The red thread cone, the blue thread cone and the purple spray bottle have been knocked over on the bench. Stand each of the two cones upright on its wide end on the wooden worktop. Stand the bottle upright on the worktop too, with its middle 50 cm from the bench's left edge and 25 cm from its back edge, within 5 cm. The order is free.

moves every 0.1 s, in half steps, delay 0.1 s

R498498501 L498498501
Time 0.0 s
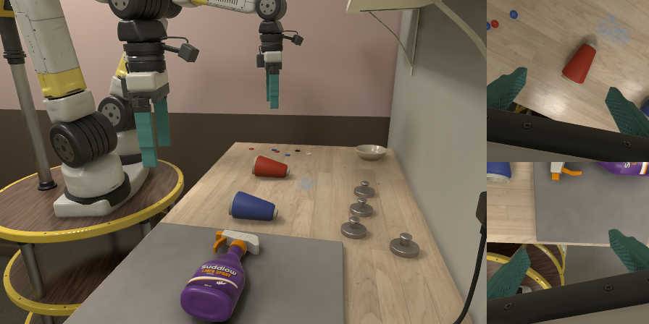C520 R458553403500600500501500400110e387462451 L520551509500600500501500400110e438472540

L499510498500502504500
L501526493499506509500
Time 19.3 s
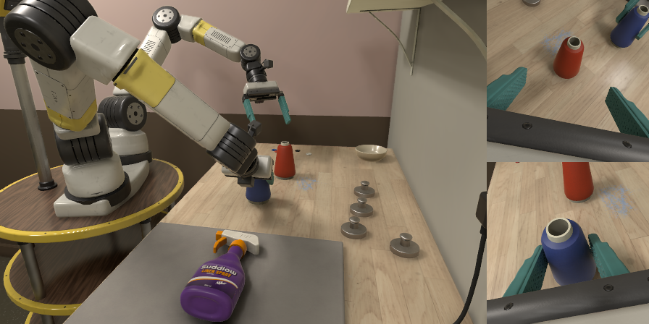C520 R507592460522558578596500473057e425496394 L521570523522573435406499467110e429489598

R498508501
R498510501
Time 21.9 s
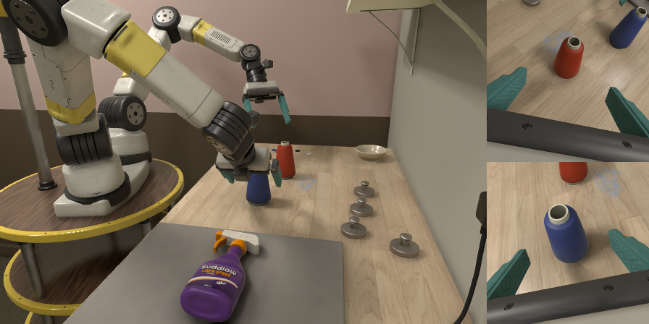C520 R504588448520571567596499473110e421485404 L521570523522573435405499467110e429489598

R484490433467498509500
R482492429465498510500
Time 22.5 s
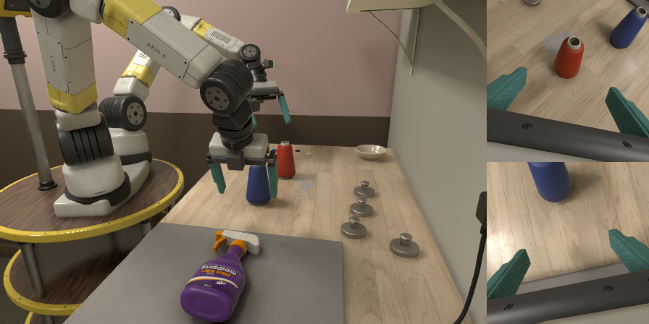C520 R499584422510594533596499473110e419475419 L521570523522573435406499467110e429489598

R482492419465500510500
R482494417467500509500
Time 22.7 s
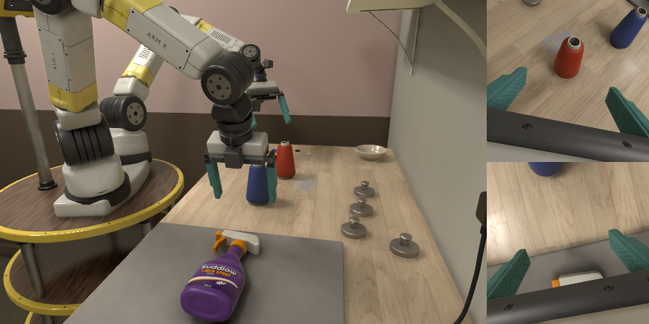C520 R497583413506598520596499473110e419474421 L521570523522573435406499467110e429489598

R481494415467500509500
R481494415465500510500
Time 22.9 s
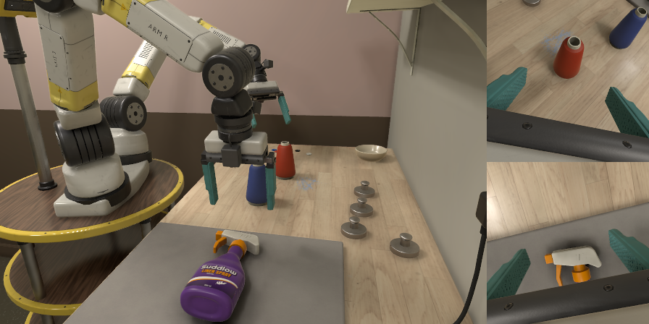C520 R495583404503600508596500473110e419473422 L521570523522573435406499467110e429489598

R482494417465500510500
R481496421467500509500
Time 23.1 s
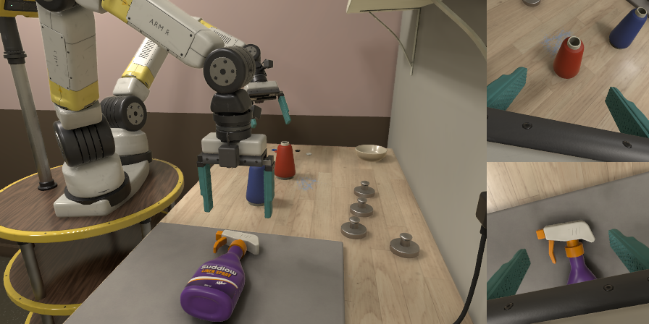C520 R493582394499600494596500473110e420473423 L521570523522573435406499467110e429489598

R482498429469500508500
R487500441473500507500
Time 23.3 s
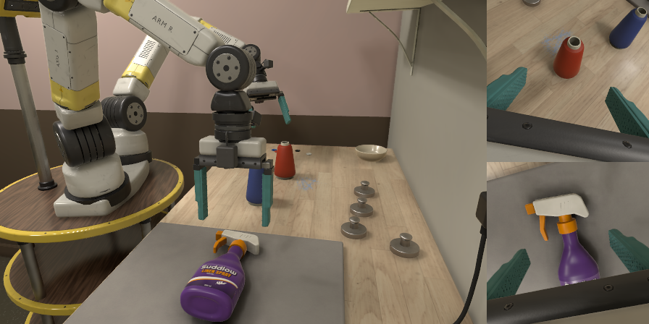C520 R492582387496599485596500473110e421473423 L521570523522573435406499467110e429489598

R488502455477500507500
R492504471481500506500
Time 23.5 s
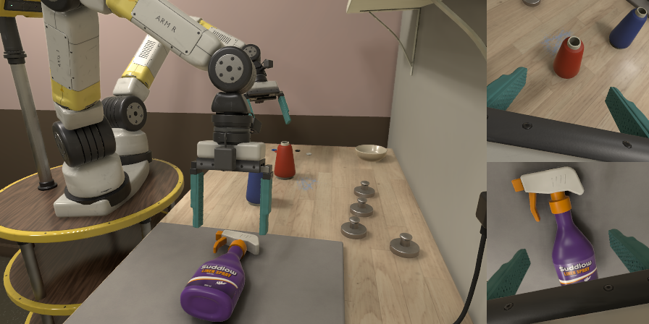C520 R491582379493596473596500473110e423474423 L521570523522573435406499467110e429489598

R494506481484500504500
R496504491490498502500
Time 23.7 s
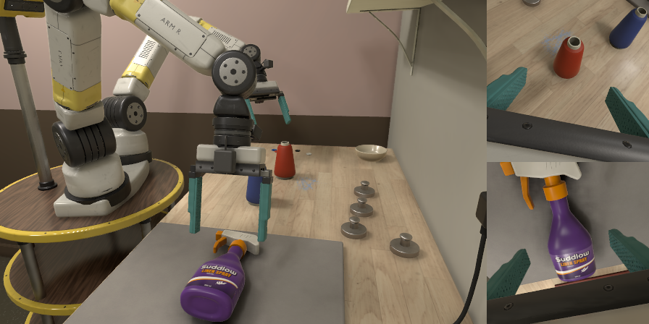C520 R490582377491594468596500473110e423474423 L521570523522573435406499467110e429489598

hold
R496498501
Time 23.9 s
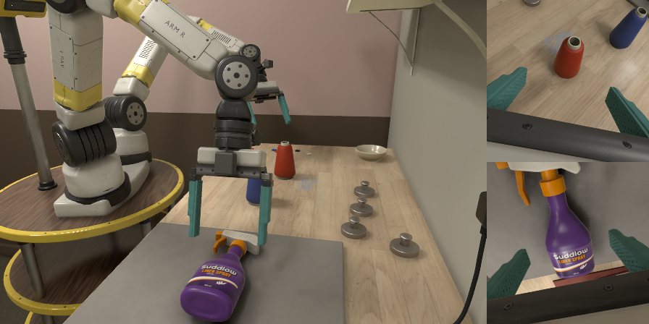C520 R490583375490593464597500474110e424474423 L521570523522573435406499467110e429489598

hold
R498500501
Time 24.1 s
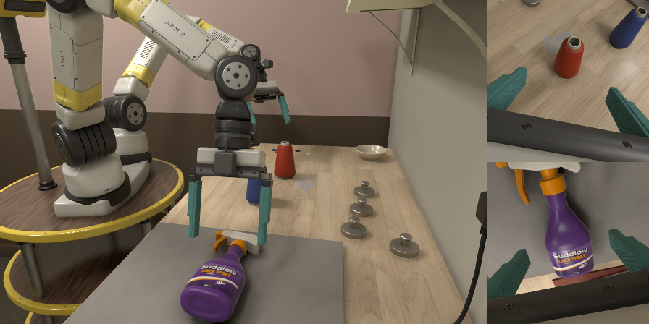C520 R490583375491593464597500474110e424474423 L521570523522573435406499467110e429489598

R496508495494502502500
R493518492487502505500
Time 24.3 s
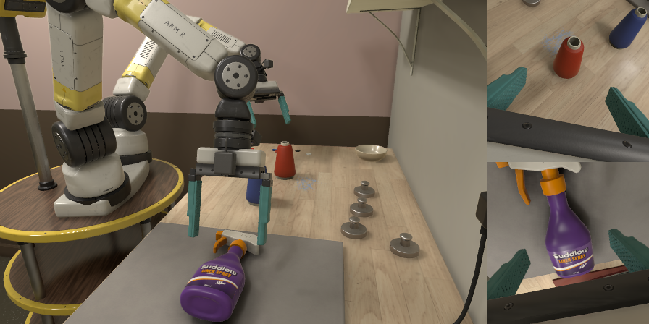C520 R490583376491593464597500474110e424474423 L521570523522573435406499467110e429489598

R491528489483500505500
R492532486480500504500
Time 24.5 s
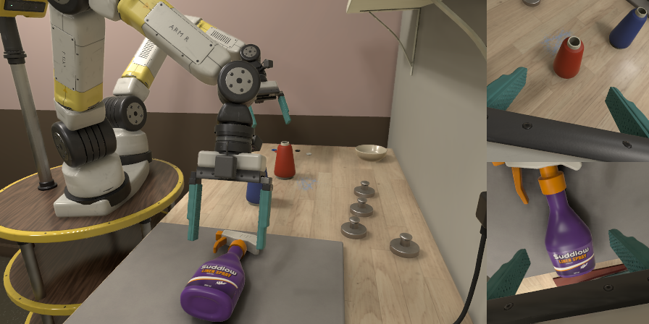C520 R489586374488590458596500473110e427475423 L521570523522573435406499467110e429489598

R492536486481500506500
R493536488483500505500e533522485
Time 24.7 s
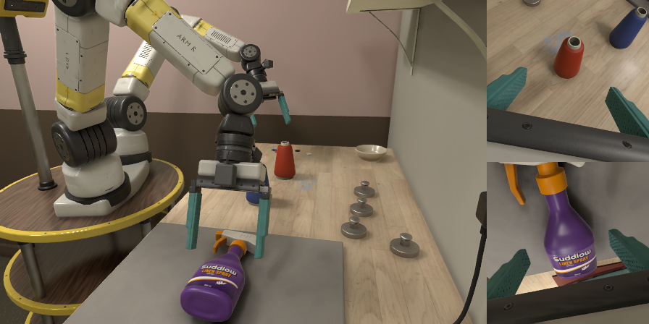C520 R488589373487587453596500473110e429476423 L521570523522573435406499467110e429489598

R494532490486500503500
R494526490490500502460
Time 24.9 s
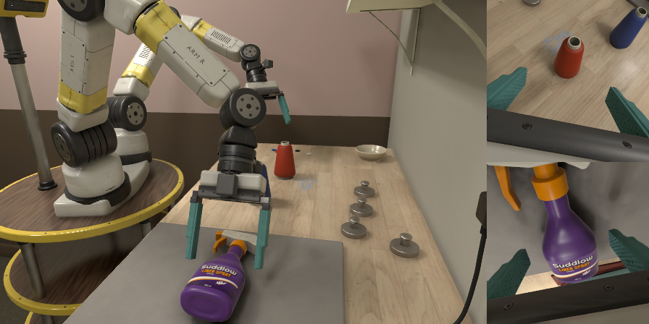C520 R488594371485583446596500473110e434480420 L521570523522573435406499467110e429489598

R495522493494500500460
R497518497496500501460
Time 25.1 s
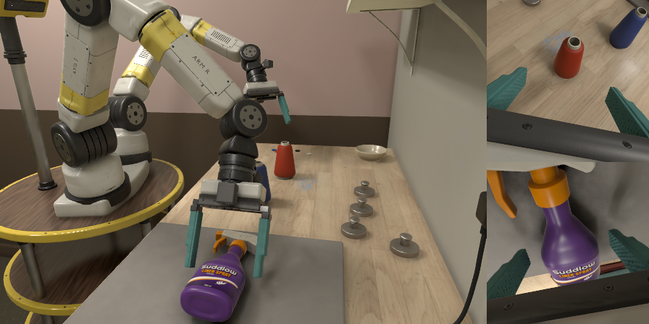C520 R487597370484581443596500473110e436481420 L521570523522573435406499467110e429489598

R497508499498500501460
R496500500498500501460
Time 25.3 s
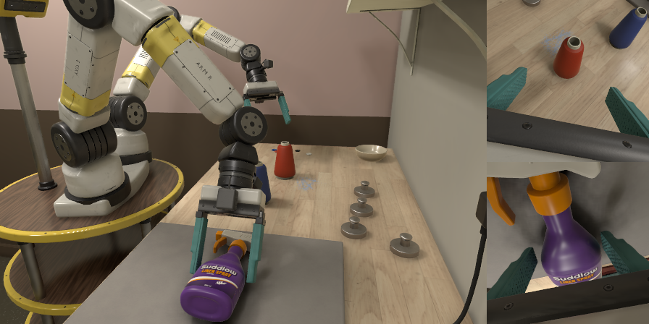C520 R487599370484580442596500473079e437481420 L521570523522573435406499467110e429489598

R496500500500500500490
R496500500500500500490
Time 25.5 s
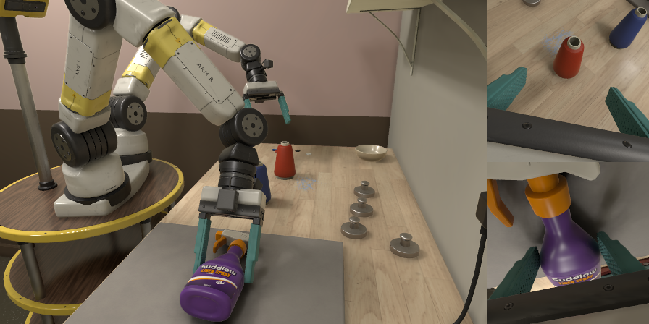C520 R487599370484580442596500473079e437481420 L521570523522573435406499467110e429489598

R497500499500500500490
hold
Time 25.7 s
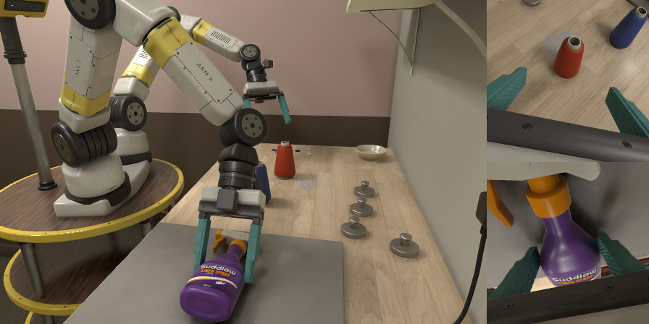C520 R487599370484580442596500473079e437481420 L521570523522573435406499467110e429489598

hold
hold
R499486503506500500500
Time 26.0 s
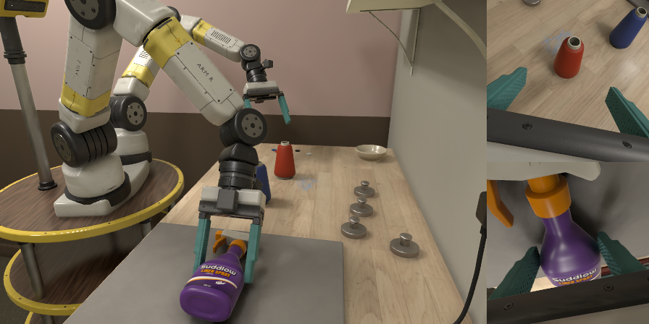C520 R487599370484580442596500473079e437481420 L521570523522573435406499467110e429489598

R504470509514500497500
R513454521519500493500
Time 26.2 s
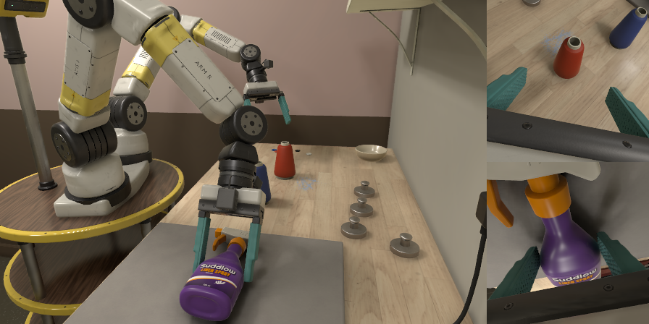C520 R487598370484582445596501473079e436481420 L521570523522573435405499467110e429489598

R521448535525500492500
R532450547531500492500
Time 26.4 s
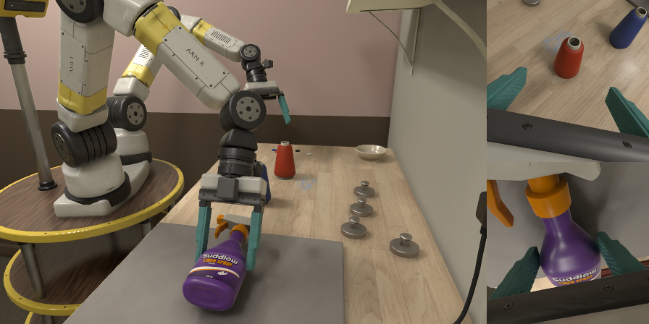C520 R489593373487587453596500473079e432479421 L521570523522573435405499467110e429489598

R539456560533500491500
R544462566532500489500
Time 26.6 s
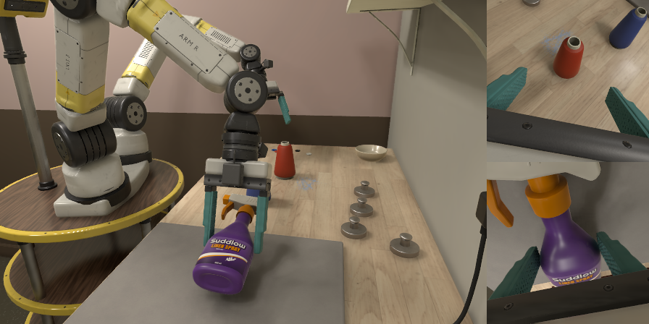C520 R493588379490593464596501473079e429477421 L521570523522573435406499467110e429489598

R547466569534500488500
R548470571535500490500
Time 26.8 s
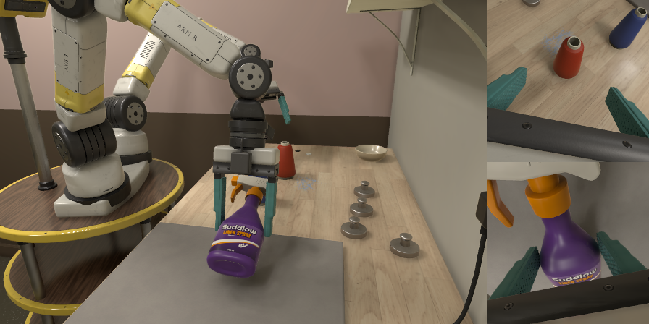C520 R498584386493597477596500473079e427476421 L521570523522573435405499467110e429489598

R550474575535500490500
R549478577535500490500
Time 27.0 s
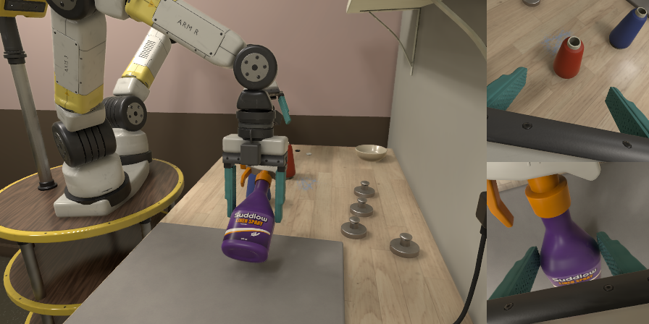C520 R504582394497599490596500473079e427477420 L521570523522573435406499467110e429489598

R551480579535500490500
R551482579535500490500e518524471
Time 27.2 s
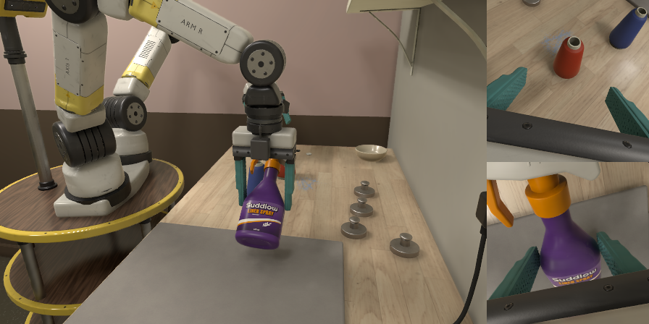C520 R511580405501600507596501473079e429479417 L521570523522573435406499467110e429489598

R551484579534500488500
R551486579534500488500
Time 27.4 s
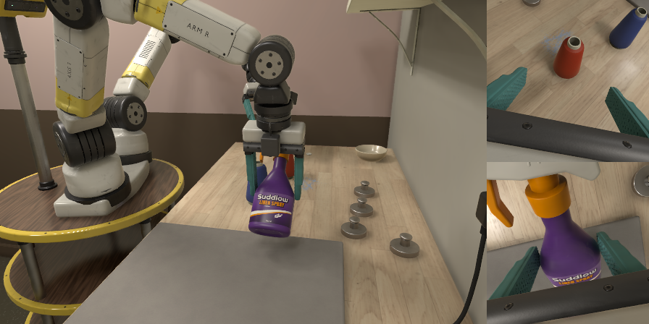C520 R517578414505598520596500473079e431482414 L521570523522573435406499467110e429489598

R551486579535500490500
R551488579535500490500
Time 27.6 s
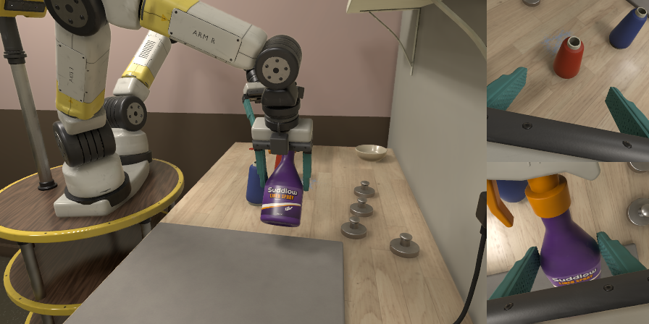C520 R522577422509594533596500473079e433485411 L521570523522573435406499467110e429489598

R551490579537500489500
R551494579537500489500
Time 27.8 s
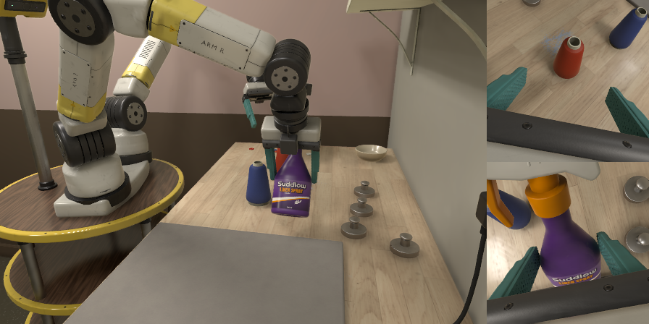C520 R528577431512588546596500473079e436489408 L521570523522573435406499467110e429489598

R550496577535500490500
R548498576535500490500
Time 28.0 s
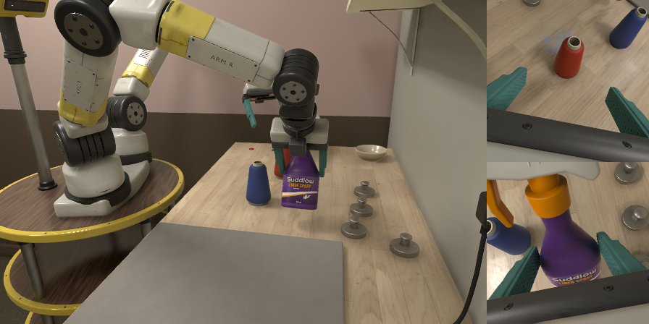C520 R534577439515581557596500473079e440494405 L521570523522573435406499467110e429489598

R546502572537500489500
R541506563533500491500
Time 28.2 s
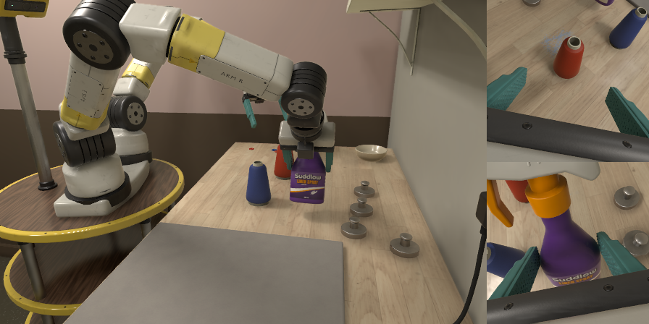C520 R540578447518572567596500474079e443500401 L521570523522573435406499467110e429489598

R532510554529500492500
R524512542525500492500
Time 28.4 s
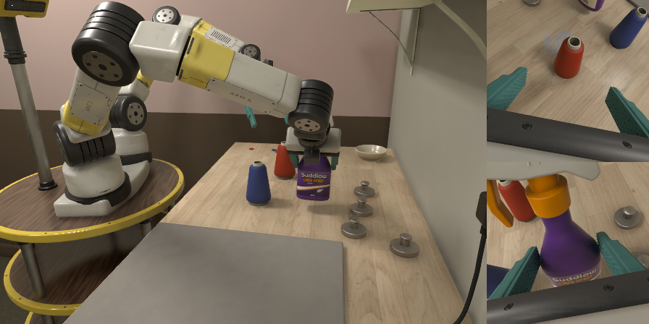C520 R543579451520565573597500474079e445503399 L521570523522573435406499467110e429489598

R516514530519502494500
R508516520514500497500
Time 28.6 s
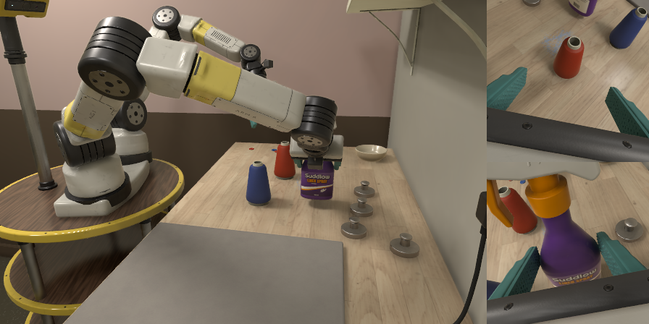C520 R545581455522558578596500474079e447509396 L521570523522573435406499467110e429489598

R504514511510500498500
R500506504506500498500
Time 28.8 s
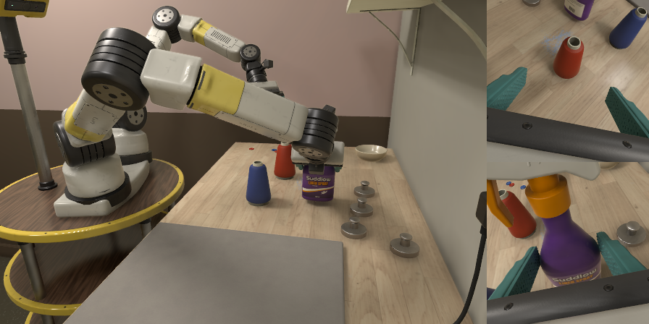C520 R546583457522555581596500474079e449513394 L521570523522573435406499467110e429489598

hold
hold
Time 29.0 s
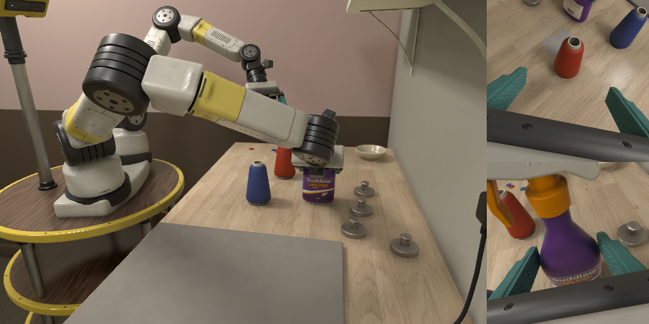C520 R547584457522553582596500474079e449515393 L521570523522573435406499467110e429489598

hold
hold
R498500501502500499500
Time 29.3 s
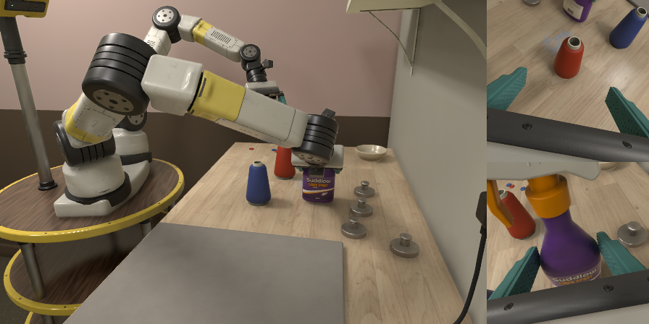C520 R547584457522553581596500474079e449515393 L521570523522573435406499467110e429489598

R498506501
R498508501
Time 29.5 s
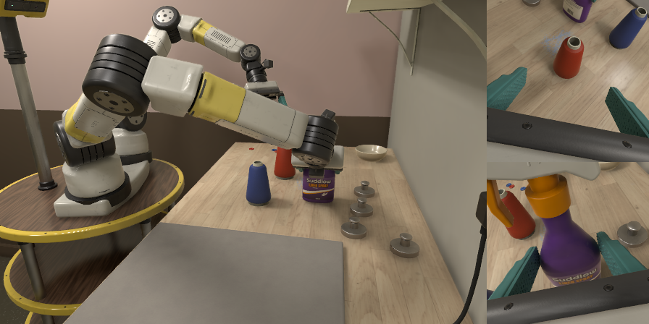C520 R547584457522553582596500474079e449515393 L521570523522573435406499467110e429489598

R498508501
R497496499
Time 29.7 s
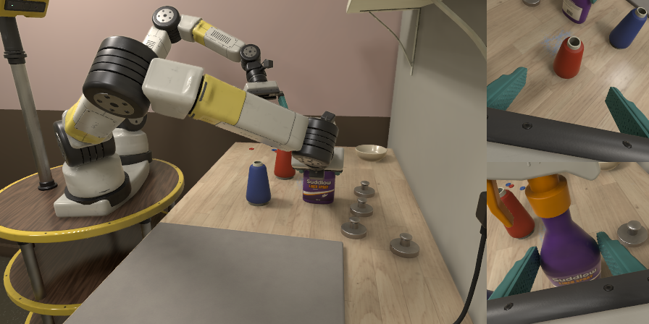C520 R547585457523553582596499474079e449516393 L521570523522573435406499467110e429489598

hold
hold
